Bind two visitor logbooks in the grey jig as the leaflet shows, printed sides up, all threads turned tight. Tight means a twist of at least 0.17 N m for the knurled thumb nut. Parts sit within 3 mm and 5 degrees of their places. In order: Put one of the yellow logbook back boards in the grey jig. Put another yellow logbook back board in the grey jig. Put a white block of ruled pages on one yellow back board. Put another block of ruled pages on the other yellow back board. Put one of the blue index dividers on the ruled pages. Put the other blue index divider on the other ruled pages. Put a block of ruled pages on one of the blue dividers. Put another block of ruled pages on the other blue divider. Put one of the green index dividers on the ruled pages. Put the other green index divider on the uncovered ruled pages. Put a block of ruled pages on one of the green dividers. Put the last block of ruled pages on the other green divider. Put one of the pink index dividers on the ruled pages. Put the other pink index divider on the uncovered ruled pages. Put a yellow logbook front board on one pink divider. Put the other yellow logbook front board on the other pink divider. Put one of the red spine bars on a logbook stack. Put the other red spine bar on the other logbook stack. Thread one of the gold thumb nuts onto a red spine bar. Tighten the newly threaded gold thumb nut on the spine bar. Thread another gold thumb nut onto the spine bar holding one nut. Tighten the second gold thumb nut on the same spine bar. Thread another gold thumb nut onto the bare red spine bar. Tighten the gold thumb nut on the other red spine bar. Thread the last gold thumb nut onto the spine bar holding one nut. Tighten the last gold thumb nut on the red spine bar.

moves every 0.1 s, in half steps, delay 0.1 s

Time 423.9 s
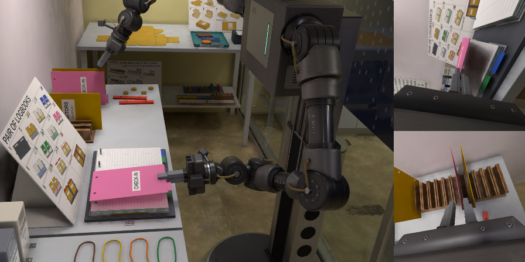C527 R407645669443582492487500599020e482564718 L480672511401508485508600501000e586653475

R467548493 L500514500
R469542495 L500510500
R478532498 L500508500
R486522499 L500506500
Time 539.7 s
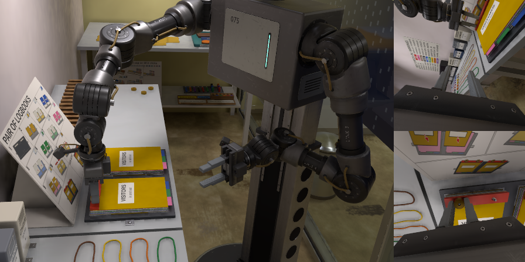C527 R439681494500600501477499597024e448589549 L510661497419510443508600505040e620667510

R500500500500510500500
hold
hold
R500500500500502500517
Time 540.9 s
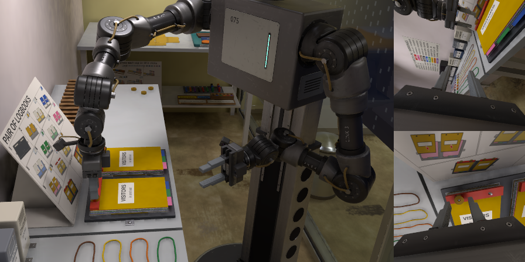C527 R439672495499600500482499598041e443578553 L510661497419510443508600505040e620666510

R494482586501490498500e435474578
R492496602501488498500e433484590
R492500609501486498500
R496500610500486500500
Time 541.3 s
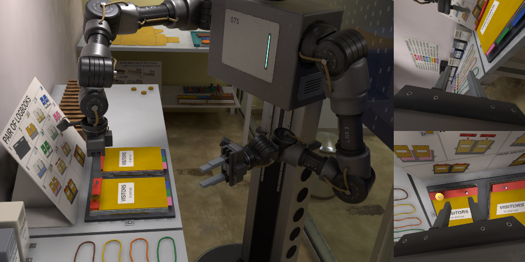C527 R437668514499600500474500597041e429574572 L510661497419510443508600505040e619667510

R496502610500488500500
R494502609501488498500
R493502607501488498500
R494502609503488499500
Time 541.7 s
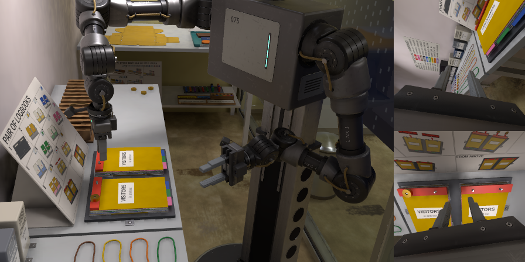C527 R436668537500600500465500594041e421574593 L510661497419510443508600505040e620667510

R494500609503486499500
R494500609500486500500e486490602
R496502608500488500500 Le499500502
R496502610501488498500
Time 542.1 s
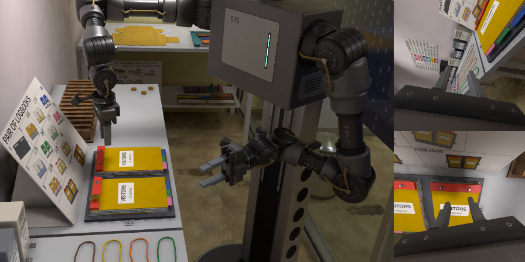C527 R435668561499600500456500590041e417572615 L510661497419510443508600505040e620666510

R498502609501488498500
R498500609500488500500
R501504608502488501500
R502504606503488499500e526500605
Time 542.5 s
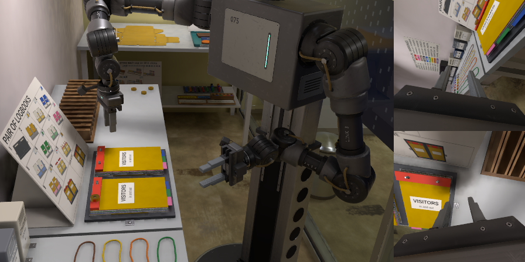C527 R434669584500600500448500586041e420574639 L510661497419510443508600505040e620667510

R503504607501488498500
R505502607500488500500
R507504608500486500500
R510506607502488501500
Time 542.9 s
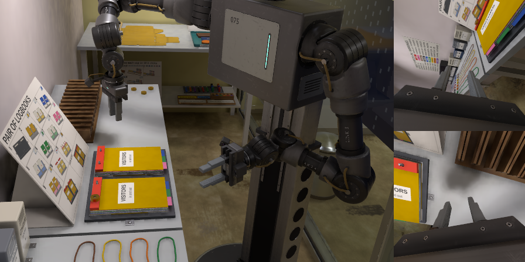C527 R435670607500600500441500580041e430575664 L510661497419510443508600505040e619667510

R510506605502488501500
R512504608500488500500
R514506606501488498500
R517506605500488500500
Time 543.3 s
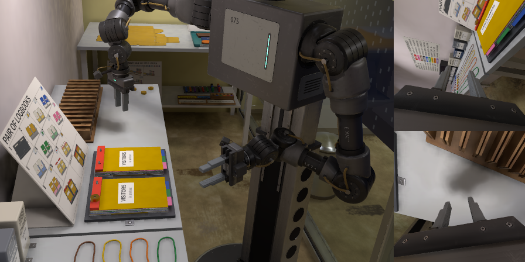C527 R437671630500600500434500575041e447579687 L510661497419510443508600505040e619667510

R518506608500488500500e602506579
R516506607502488501500e600492569
R516506607502488501500e592478555
R516506607500488500500
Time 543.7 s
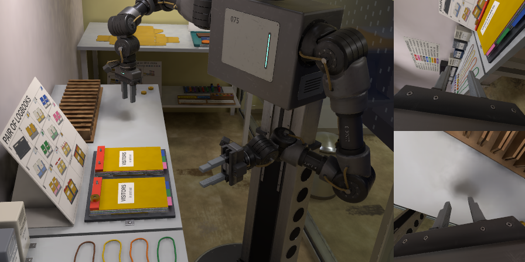C527 R441672653500600500427500568041e469578702 L510661497419510443508600505040e620666510

R516506607500488500500
R516506607500488500500
R516506607502488501500
R517506605502488501500e568496518
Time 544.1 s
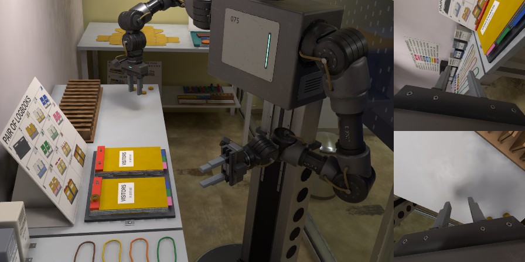C527 R444674676501600500421500562041e487574709 L510661497419510443508600505040e620666510

R517506605500486500500
R517506605500486500500
R516506607502488501500
R515506600502490501500e530492505
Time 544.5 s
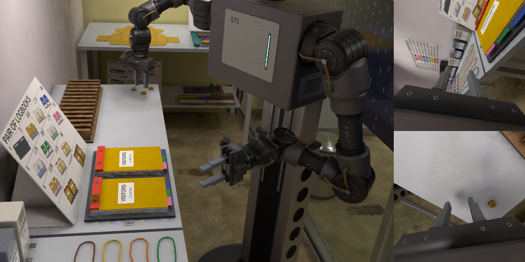C527 R447675698500600500416500554041e497572711 L510661497419510443508600505040e619667510

R510504562500494500500e516502502
hold
R500500500
hold
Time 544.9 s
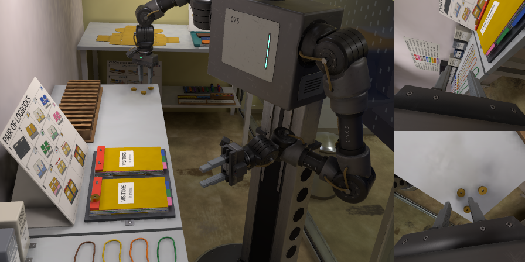C527 R449676709500600500414500551041e500573712 L510661497419510443508600505040e620667510

hold
hold
hold
R494526500500498500500
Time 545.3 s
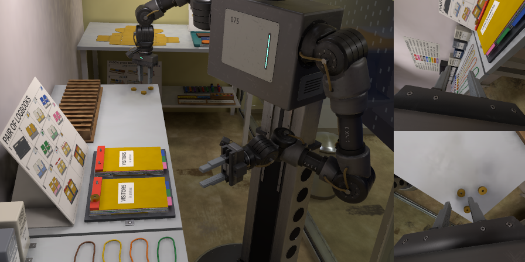C527 R449676709500600500414500551041e500573712 L510661497419510443508600505040e619667510

R487552499499498502500
R487552499499498502500
R494540500
R500530500
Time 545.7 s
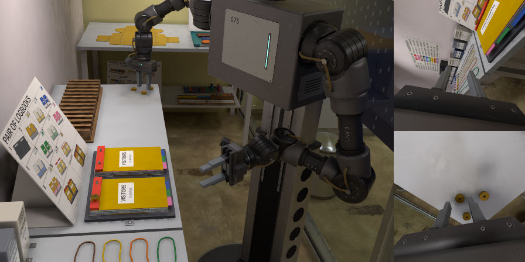C527 R447685709500600500413500550041e495577711 L510661497419510443508600505040e620667510

R502526501e496522499
R502516501e498514499
Re500504500
R500500500
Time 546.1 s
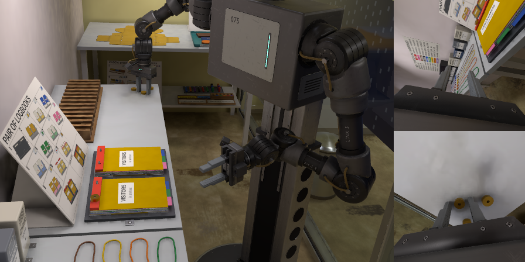C527 R447690709500600500413500550041e494580711 L510661497419510443508600505040e620667510

hold
hold
R501498498500500500472
R500500500
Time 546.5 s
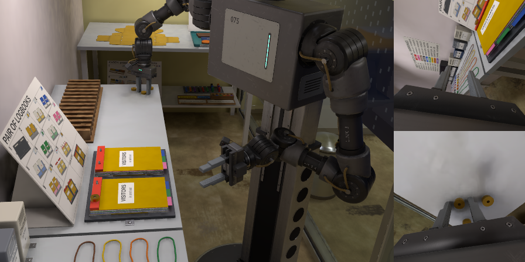C527 R447690709500600500413500550037e494580711 L510661497419510443508600505040e620667510

hold
R500500500
hold
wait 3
R500484500
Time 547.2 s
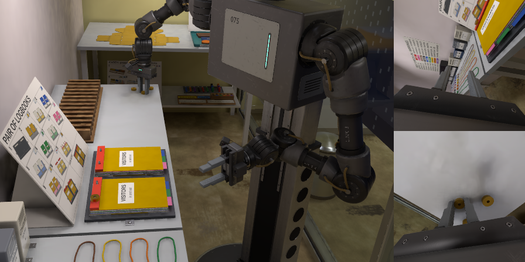C527 R447690709500600500413500550024e494580711 L510661497419510443508600505040e620667510

R501466498
R500440489
R497424475500498500500e518464503 Le500498500
R492440450500486500500e504476500
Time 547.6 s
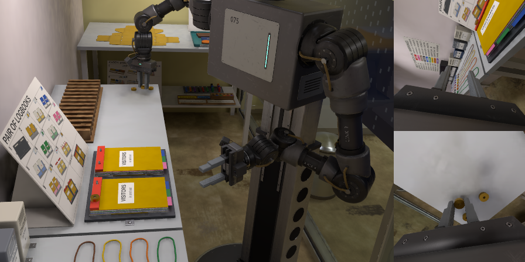C527 R447678707500600500413500549024e497574711 L510661497419510443508600505040e619667510

R486466426500476500500e484490496
R481486407501470498500e465498495
R480492398501470498500
R480494393498470499500
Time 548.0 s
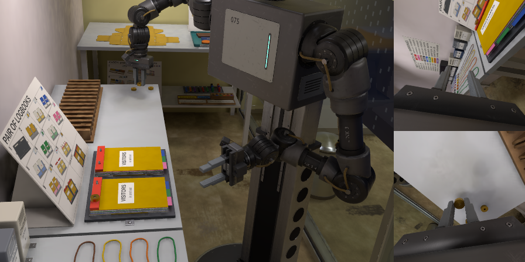C527 R443673689500600501405499531024e491572710 L510661497419510443508600505040e620667510

R482494392498470499500
R481494394500470500500
R481494394500470500500e423516472
R481494394498470499500
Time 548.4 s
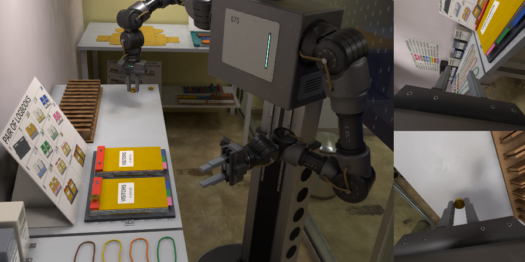C527 R439672663500600500400500506024e476574705 L510661497419510443508600505040e620667510

R479494395498470499500
R481494394500470500500
R481494394500470500500
R484494393500470500500
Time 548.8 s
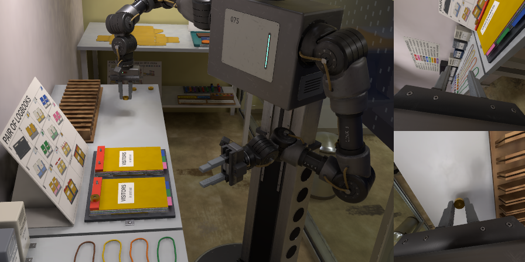C527 R435671643499600500401499487024e456577694 L510661497419510443508600505040e620667510

R485494395500470500500
R486496394500470500500
R488496394500470500500
R488496392500470500500e424504404
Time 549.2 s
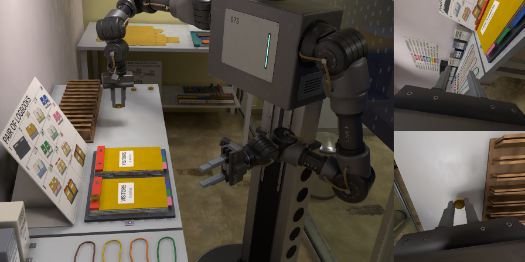C527 R432670621500600500406500465024e438580677 L510661497419510443508600505040e620667510

R490498393500470500500e431498398
R492498394500470500500e437490392
R494498395500470500500e445482388
R494498395500470500500e453480383
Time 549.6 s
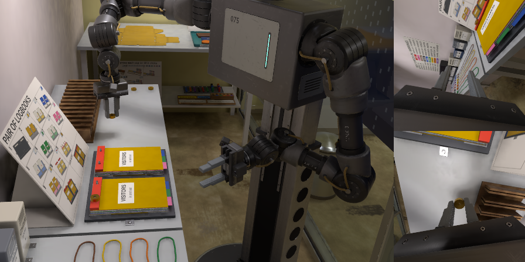C527 R431670598500600500417500445024e424578653 L510661497419510443508600505040e620666510

R497498393500470500500e463488385
R499500392498468499500
R500500395498468499500
R501502393500470500500
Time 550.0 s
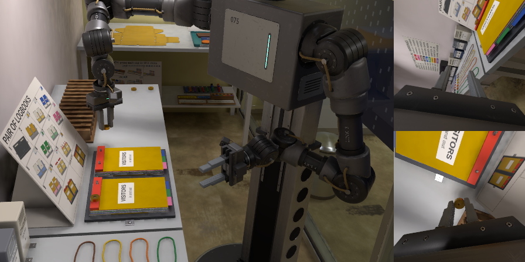C527 R430670572500600500434500425024e418577629 L510661497419510443508600505040e619667510

R502502391499470502500
R504502392500468500500
R502502391498468499500
R503502394498470499500
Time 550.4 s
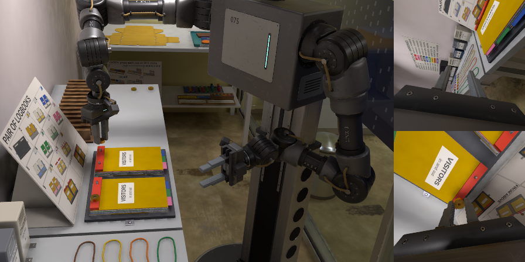C527 R431671552500600500450501413024e418578606 L510661497419510443508600506040e619667510

R502502396499470502500e519496396
R503500394499468502500e526488394
R502500391499468502500e534476391
R500502395500468500500e539480395
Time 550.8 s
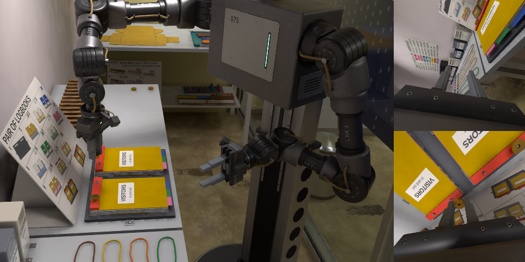C527 R431671529500600501472501404024e424576583 L510661497419510443508600505040e620666510

R501504404500472500500
R502514434497482501500
R500522468497492501500
R498518495
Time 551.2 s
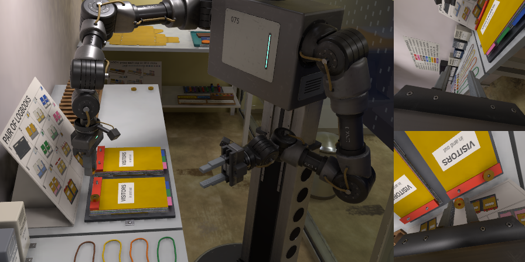C527 R431674514500600500486500401024e431577569 L511661497419510443508600506040e620667510

hold
hold
hold
hold
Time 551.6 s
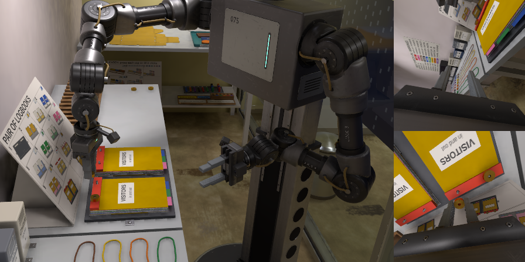C527 R431675515500600500486500401024e431577569 L510661497419510443508600505040e620667510

hold
hold
hold
hold
R501500498500498500500
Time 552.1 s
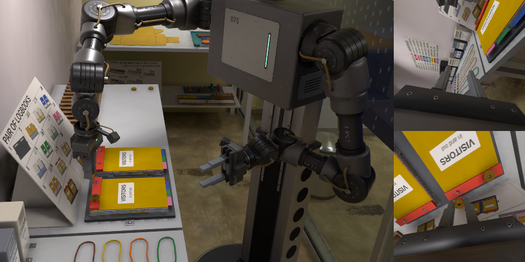C527 R431675515500600500486500401024e431577569 L510661497419510443508600505040e620667510

R505502498500496500500
R509504499500494500500
R511504500500492500500
R511504500500492500500
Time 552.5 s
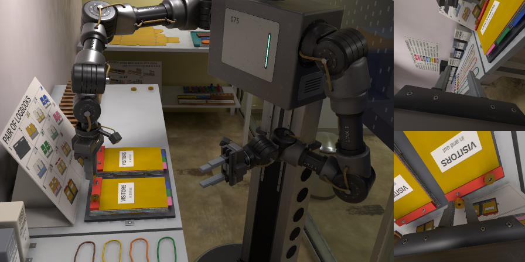C527 R433676514500600500491500400024e431577568 L510661497419510443508600505040e620667510

R511504498500492500500
R511504498500492500500
R511504498500492500500
R509506499500494500500
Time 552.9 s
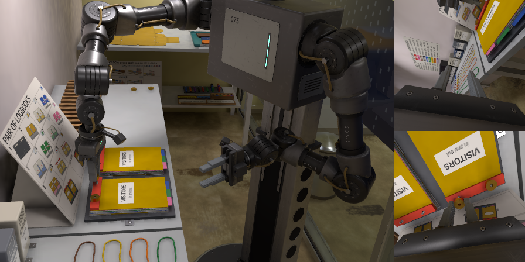C527 R435676514500600500496500400024e432578568 L510661497419510443508600505040e620667510

R506508500
R504510501
R502510501
R500508500
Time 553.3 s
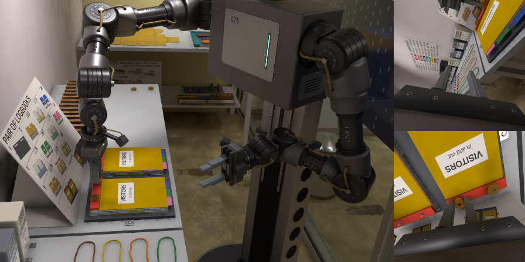C527 R436678514500600500497500400024e432579567 L510661497419510443508600505040e620667510

R500506500
R500504500
hold
R500502500
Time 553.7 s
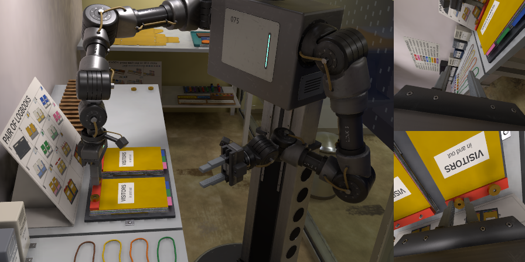C527 R436679514500600500497500400024e432580567 L510661497419510443508600505040e620667510

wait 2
R500502500500544500500
R500502500500590500500
R500502500500612500500
R500502500500612500500
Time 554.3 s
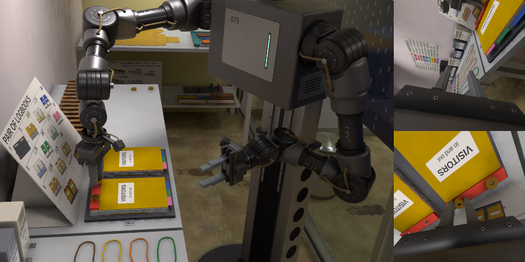C527 R436679514500600500457500410024e432583568 L510661497419510443508600505040e620667510

R500502500500614500500
R500502500500614500500e500518506
R500502500500614500500e500508500
R500502500500614500500e500502500
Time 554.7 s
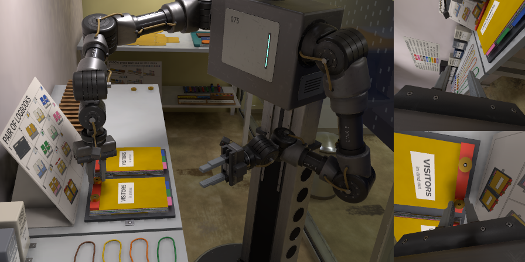C527 R436679514500600500404500471024e431587569 L510661497419510443508600505040e620667510

R500502500500612500500e500504500
R500502500500614500500e501500498
R500502500499612502500e500500500
R500502500499612502500e500502500
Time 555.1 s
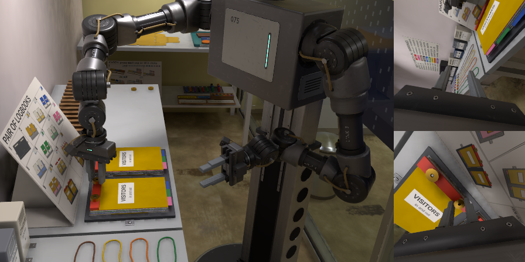C527 R436679514500600500414500551024e431587569 L510661497419510443508600505040e620666510

R500502500500612500500e501500498
R500502500500612500500e501498498
R500502500500612500500e501502498
R500502500500612500500e501506498
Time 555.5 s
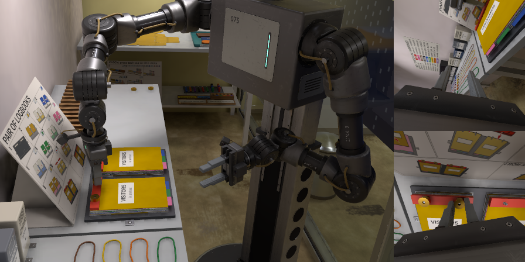C527 R436680514500600500490500599024e431587569 L510661497419510443508600505040e620666510

R500502500500612500500e501500498
R500502500500614500500e501500498
R500502500500612500500e501500498
R500502500500612500500e500504500
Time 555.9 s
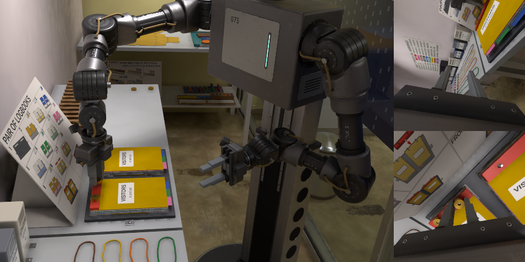C527 R436680514500600500558500581024e431587569 L510661497419510443508600505040e620666510

R500502500500612500500e500502500
R500502500499612502500e500498500
R500502500499612502500e500502500
R500502500500612500500e501504498
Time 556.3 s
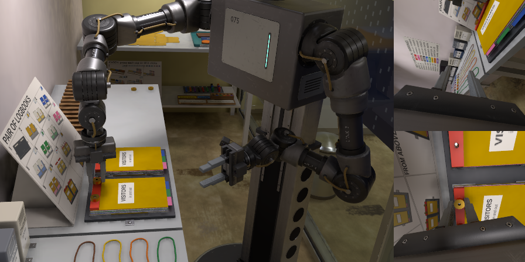C527 R436680514500600500599500512024e431587569 L510661497419510443508600505040e619667510

R500502500500614500500e501506498
R500502500500612500500
R500502500500612500500
R500502500500604500500
